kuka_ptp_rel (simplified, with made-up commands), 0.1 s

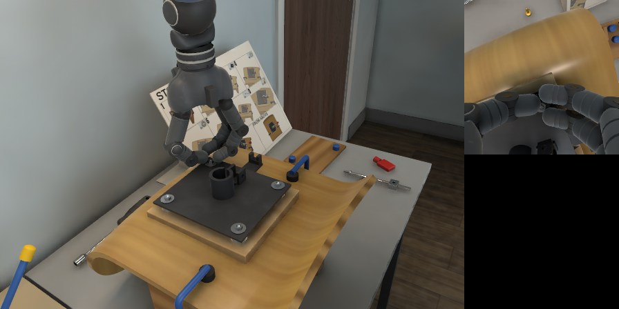R joints 0 133 -24 115 -51 30 -77, 491 -702 232, -1 1 -100, -97 -23 0, 0, tips 0 -13 159, 15 6 158, -15 12 161. Torso joints 599. Base. Camera 601 -107 625, -21 -81 -54, -95 29 -7

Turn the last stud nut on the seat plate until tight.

PTP_REL {A1 1.22, A2 -1.06, A3 0.23, A4 0.37, A5 -1.49, A6 -0.98, A7 10.03}
